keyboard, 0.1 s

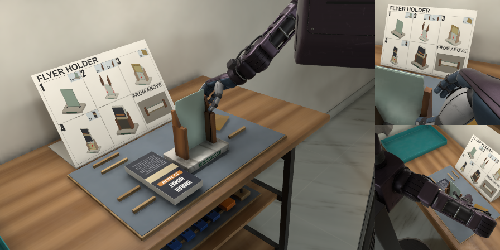R 18 492 980, -45 81 -39, -62 3 78, 48, tips 21 11 104, 18 71 105, 3 71 105, -11 73 102, -22 71 93. Base. Camera 634, -4 49 87, 100 8 0

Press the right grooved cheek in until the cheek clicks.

> d1 f3 w2 z7 thumb -2 -1 0
